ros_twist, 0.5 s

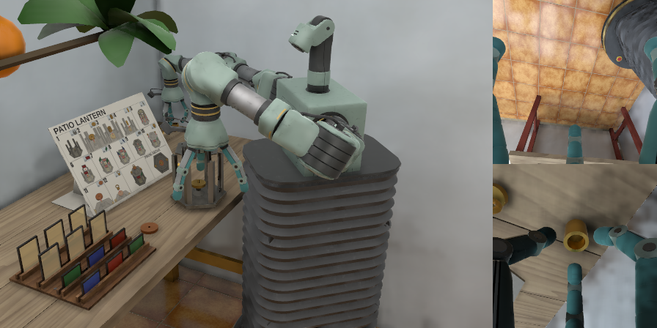R 342 -765 51, -4 0 -100, -71 -70 3, 46, tips 0 -31 146, 27 16 147, -27 15 146. L 415 351 323, 0 0 -100, 0 -100 0, 142, tips 0 82 147, 71 -41 147, -71 -41 147. Base. Camera 604 1369 854, -24 -87 -43, -97 26 1

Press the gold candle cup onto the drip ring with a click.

right_twist: {linear: {x: -0.002, y: 0.000, z: -0.035}, angular: {x: 0.00, y: 0.00, z: 0.00}}
right_gripper: {position: 0.014}
right_thumb: {thumb_x: 0.000, thumb_y: 0.033, thumb_z: -0.007}
right_index: {index_x: -0.037, index_y: -0.020, index_z: -0.012}
right_middle: {middle_x: 0.035, middle_y: -0.021, middle_z: -0.010}
left_twist: {linear: {x: 0.000, y: 0.000, z: 0.000}, angular: {x: 0.00, y: 0.00, z: 0.00}}
left_gripper: {position: 0.142}
left_thumb: {thumb_x: 0.000, thumb_y: 0.000, thumb_z: 0.000}
left_index: {index_x: 0.000, index_y: 0.000, index_z: 0.000}
left_middle: {middle_x: 0.000, middle_y: 0.000, middle_z: 0.000}
cmd_vel: {linear: {x: 0.000, y: 0.000}, angular: {z: 0.000}}
